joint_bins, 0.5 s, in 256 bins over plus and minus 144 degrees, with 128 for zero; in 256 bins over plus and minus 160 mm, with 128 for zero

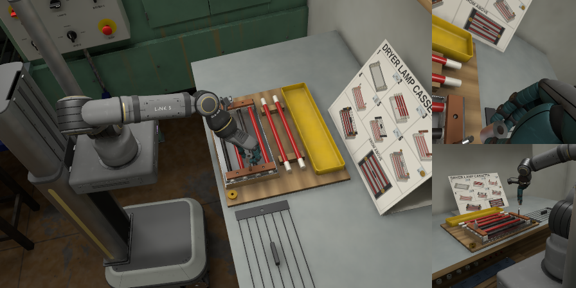R joints 91 40 89 112 -77 52 65, 487 -175 137, 0 0 -100, 82 -58 0, 13, tips 12 26 104, 20 52 105, 5 51 105. Torso joints 521. Base. Camera 460 -816 1009, -6 63 -78, 99 -8 -13

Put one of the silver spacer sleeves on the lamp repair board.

122 132 116 130 116 123 139 0 128 129 128 128 128 128 128 128 128 128 128 128 128
